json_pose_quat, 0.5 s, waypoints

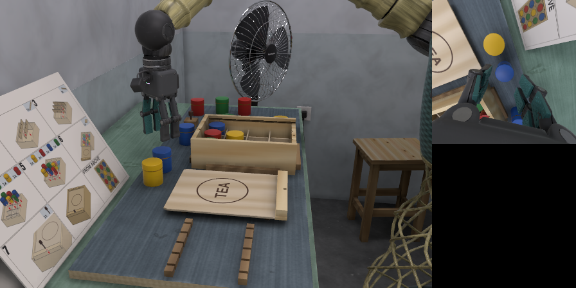R 843 -110 127, 0 0 -100, 55 -83 0, 57. Base. Camera 857 827 469, -14 -91 -38, -99 16 -1
{"arm": {"position": [0.843, -0.110, 0.127], "rotation": [0.002, 0.957, 0.290, -0.003], "gripper": 0.057}, "base": [0.000, 0.000, 0.000]}

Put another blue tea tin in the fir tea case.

{"arm": {"position": [0.845, -0.110, 0.086], "rotation": [0.003, 0.956, 0.294, 0.001]}}
